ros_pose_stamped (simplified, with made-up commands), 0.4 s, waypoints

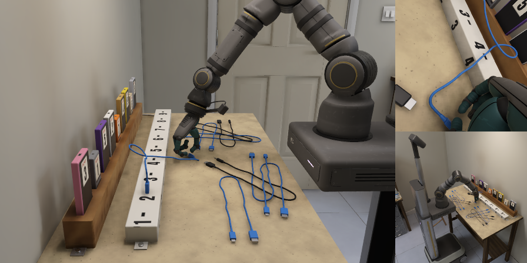R 464 -72 835, -17 -11 -98, 85 49 -20, 3, tips 15 28 90, 15 51 92, 5 36 62. Base. Camera 484 907 1243, -4 -94 -33, -100 4 1
pose: {position: {x: 0.4640, y: -0.0716, z: 0.8351}, orientation: {x: -0.497, y: -0.862, z: 0.091, w: 0.048}}
gripper: {position: 0.0027}
thumb: {thumb_x: 0.0147, thumb_y: 0.0281, thumb_z: 0.0902}
index: {index_x: 0.0152, index_y: 0.0506, index_z: 0.0915}
middle: {middle_x: 0.0053, middle_y: 0.0363, middle_z: 0.0621}
base: {forward: 0.0000, left: 0.0000, turn_left: 0.000}

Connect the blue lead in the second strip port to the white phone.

pose: {position: {x: 0.4605, y: -0.0717, z: 0.8227}, orientation: {x: -0.497, y: -0.859, z: 0.112, w: 0.056}}
gripper: {position: 0.0031}
thumb: {thumb_x: 0.0146, thumb_y: 0.0279, thumb_z: 0.0906}
index: {index_x: 0.0152, index_y: 0.0510, index_z: 0.0919}
middle: {middle_x: 0.0052, middle_y: 0.0364, middle_z: 0.0625}
base: {forward: 0.0000, left: -0.0002, turn_left: 0.000}
